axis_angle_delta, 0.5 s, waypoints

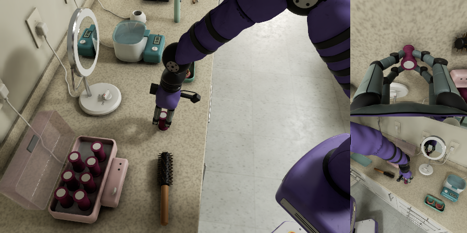R 541 263 50, 12 12 -98, -71 71 0, 15, tips 18 -15 147, 18 16 147, -18 16 147, -18 -15 147. Camera 53 592 806, 49 -38 -79, -60 -80 1

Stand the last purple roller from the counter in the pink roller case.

position: 0.0 0.0 0.0; gripper: 0.4; thumb: 0.0 0.6 -0.2; index: 0.0 -0.5 -0.2; middle: 0.0 -0.6 -0.2; ring: 0.0 0.7 -0.2
